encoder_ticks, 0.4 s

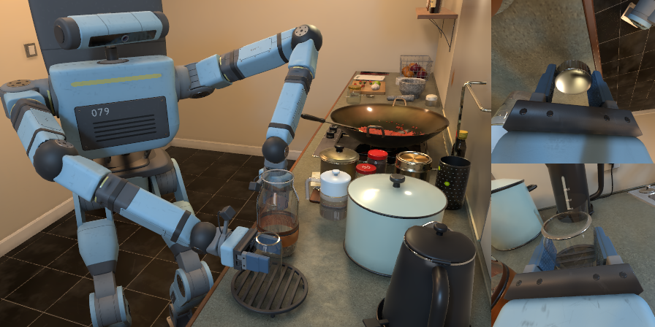R joints 82 -9 -121 50 -44 -32 -28, 794 200 101, 75 66 0, 66 -75 0, 63. L joints -58 133 26 114 97 -47 157, 505 367 51, 0 0 -100, -96 -26 0, 52. Torso joints 340. Camera 1445 -132 640, -84 36 -40, 41 91 -3
2977,1946,668,2613,1546,1684,1731,63,1388,3563,2348,3345,3154,1515,3838,52,340

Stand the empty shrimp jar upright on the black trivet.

2923,1934,696,2557,1470,1695,1757,53,1335,3580,2344,3325,3119,1557,3862,42,342
